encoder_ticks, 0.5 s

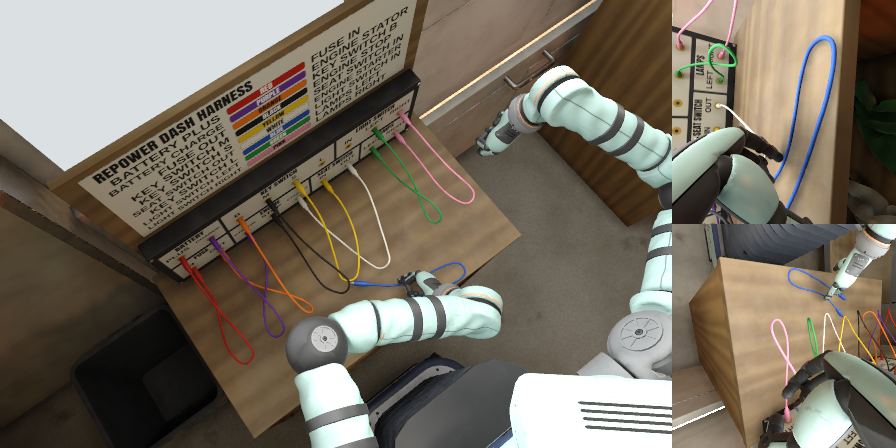R joints 45 74 -14 105 119 -105 -54, 520 -364 164, 57 -31 -76, -22 84 -50, 10, tips 14 23 90, 15 56 92, 6 36 62. L joints 98 7 -94 104 97 -126 130, 365 -67 17, 7 51 -86, -92 37 15, 50, tips 13 3 105, 12 -83 105, 5 -36 63. Torso joints 208. Base. Camera 302 155 1075, 25 -18 -95, -59 -81 0
2556,2887,1885,3242,3401,850,1438,10,14,23,90,15,56,92,6,36,62,3166,2126,984,3227,3157,620,3530,50,13,3,105,12,-83,105,5,-36,63,208,0,0,2048

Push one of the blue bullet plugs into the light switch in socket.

2556,2888,1885,3242,3402,850,1438,11,15,23,90,15,56,92,6,36,62,3197,2143,1018,3235,3204,603,3520,49,13,3,104,13,-81,105,5,-37,63,208,0,0,2048
